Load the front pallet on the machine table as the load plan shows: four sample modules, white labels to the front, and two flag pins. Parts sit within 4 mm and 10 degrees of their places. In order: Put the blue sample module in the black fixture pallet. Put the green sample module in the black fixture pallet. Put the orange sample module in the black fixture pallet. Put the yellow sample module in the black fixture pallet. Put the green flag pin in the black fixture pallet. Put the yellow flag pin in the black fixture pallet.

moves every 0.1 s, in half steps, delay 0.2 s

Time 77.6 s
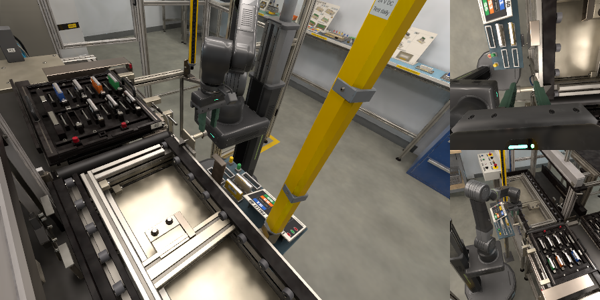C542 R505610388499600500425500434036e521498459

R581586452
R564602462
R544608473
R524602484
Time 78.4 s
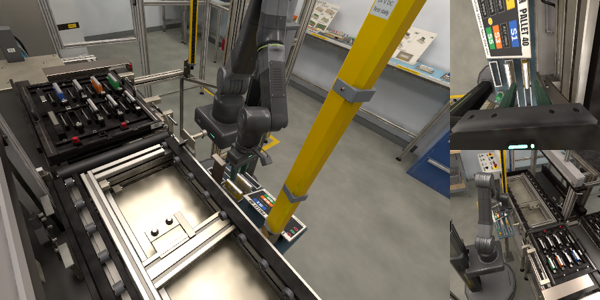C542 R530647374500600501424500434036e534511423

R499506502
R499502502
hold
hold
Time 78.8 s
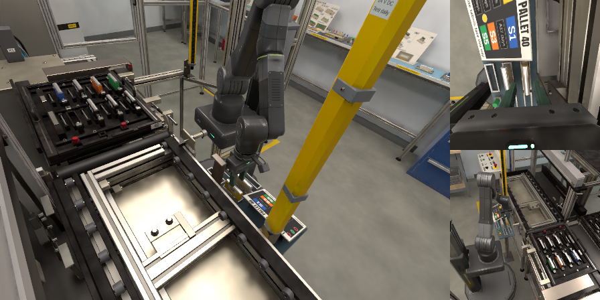C542 R530651374500600500425500434036e534513421

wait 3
R497498503
hold
hold
R499500502
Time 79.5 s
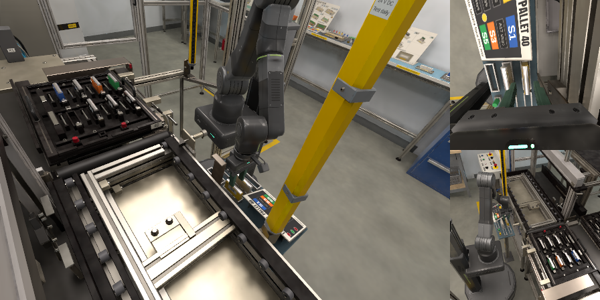C542 R529651374500600500425500434036e534513421

hold
R499502502
R497518501
R496534498
R496542498
R497540501
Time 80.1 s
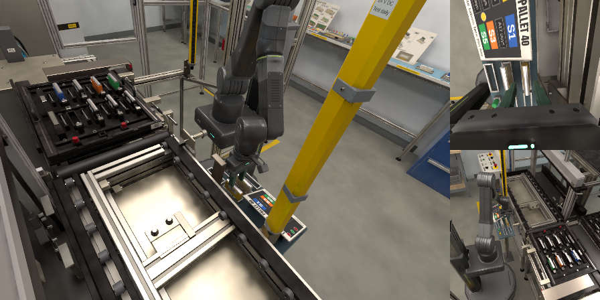C542 R529654374500600500425500434036e535515418

R499528502
R499512502500500500464
R499502502
R499500502
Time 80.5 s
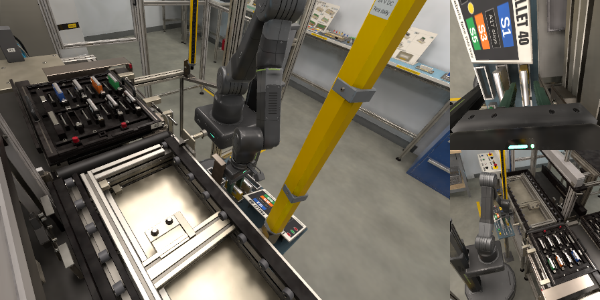C542 R529661373500600500425500434036e536519412

hold
hold
hold
hold
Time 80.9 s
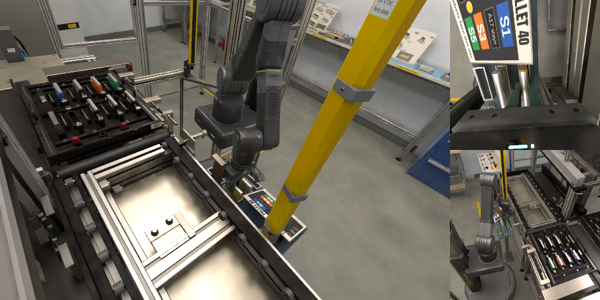C542 R529661373500600500425500434014e536519412

hold
R499486502
R499468502
R499440502
R500414500
R499392502
R497380503500502500500
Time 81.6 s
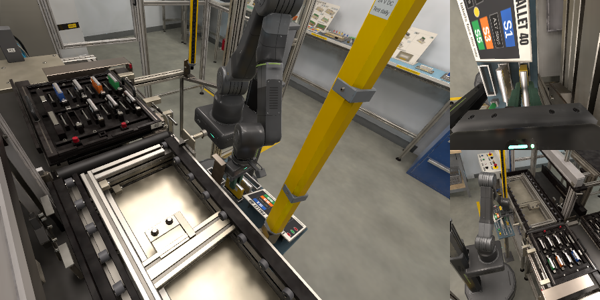C542 R529652373500600500425500434014e534512422

R486374503500508500500
R473376506500518500500
R457384510500532500500
R437394515500546500500
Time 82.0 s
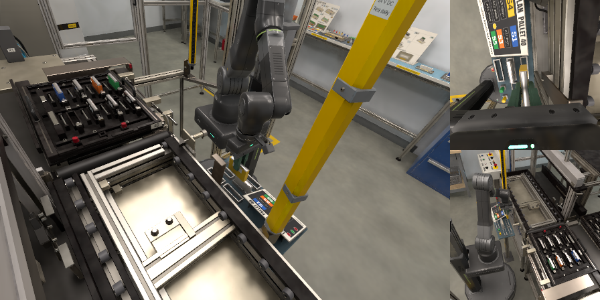C542 R527625374500600500422500438014e528502444

R416412519502564501500
R400430520502578501500
R388450522500586500500
R381468525500592500500
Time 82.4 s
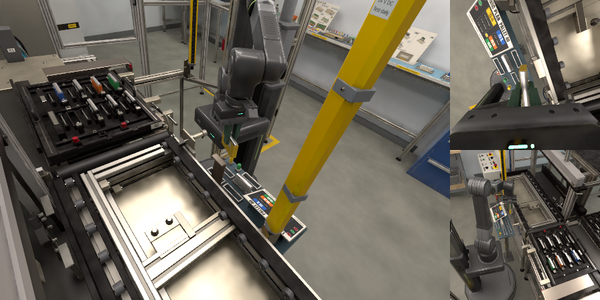C542 R512604377500600500403500474014e521498458

R378484526502594501500
R375496527501594503500
R375500527501594503500
R375500527502594501500
